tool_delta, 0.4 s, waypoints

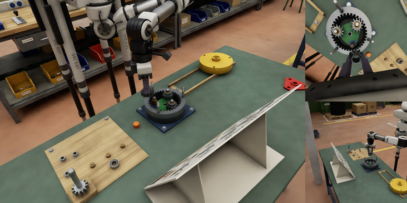R -59 454 643, 0 100 0, 11 -1 -99, 28. Base. Camera 591, -5 63 78, 100 8 0

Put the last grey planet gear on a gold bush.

R525493509500501498488 B500500500
